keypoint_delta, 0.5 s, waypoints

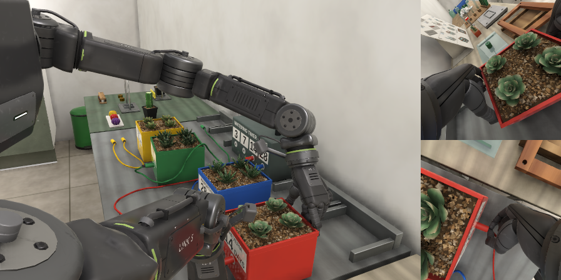R 16 443 470, 5 55 84, 13 83 -55, 0, tips 12 33 91, 15 48 93, 6 38 52, -8 36 47, -18 35 43. L 177 395 526, -12 99 6, -40 -10 91, 45, tips 7 0 101, 10 -80 101, 5 -36 63, -8 -34 55, -18 -33 50. Base. Camera 1300, 0 38 92, 100 -1 0

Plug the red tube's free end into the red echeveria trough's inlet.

R492506491496488507503496503t507525478i507471474m500500500r500499500l500500500 L496502497504501499498500506t517500500i508506502m500500500r500500500l500500500 B500500500
